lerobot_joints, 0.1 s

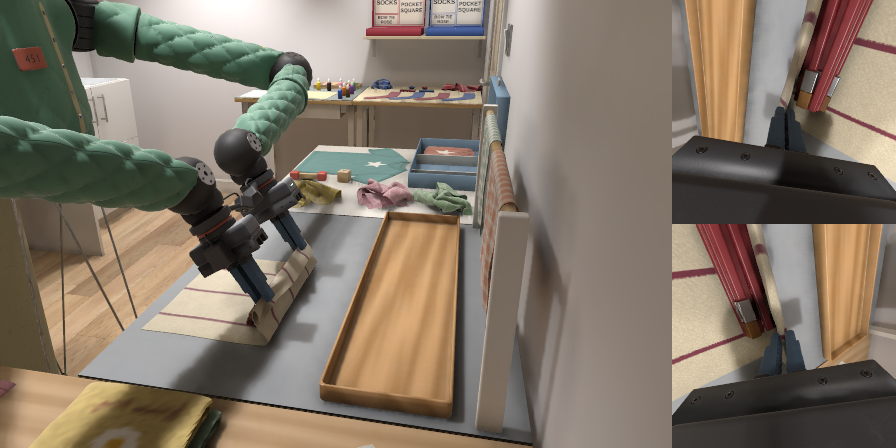R joints 91 65 -119 127 -144 62 -2, 667 -329 65, 53 -6 -85, 84 -9 53, 8. L joints 75 19 -99 111 -141 82 3, 688 -129 65, 52 -6 -85, -85 9 -52, 2. Torso joints 716. Base. Camera 875 -1063 494, -11 92 -38, 99 12 -1
{"right_j1.pos": 90.6, "right_j2.pos": 64.6, "right_j3.pos": -119.1, "right_j4.pos": 127.2, "right_j5.pos": -143.5, "right_j6.pos": 61.8, "right_j7.pos": -2.2, "right_grip.pos": 7, "left_j1.pos": 75.1, "left_j2.pos": 18.7, "left_j3.pos": -99.2, "left_j4.pos": 111.0, "left_j5.pos": -140.8, "left_j6.pos": 82.3, "left_j7.pos": 3.2, "left_grip.pos": 2, "t1.pos": 715.9, "forward.pos": 0.0, "left.pos": 0.0, "turn_left.pos": 0.0}

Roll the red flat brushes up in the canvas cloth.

{"right_j1.pos": 88.8, "right_j2.pos": 65.3, "right_j3.pos": -119.1, "right_j4.pos": 128.9, "right_j5.pos": -150.0, "right_j6.pos": 62.8, "right_j7.pos": 1.1, "right_grip.pos": 4, "left_j1.pos": 74.7, "left_j2.pos": 18.9, "left_j3.pos": -100.4, "left_j4.pos": 112.8, "left_j5.pos": -145.6, "left_j6.pos": 83.1, "left_j7.pos": 5.7, "left_grip.pos": 1, "t1.pos": 715.9, "forward.pos": 0.0, "left.pos": 0.0, "turn_left.pos": 0.0}
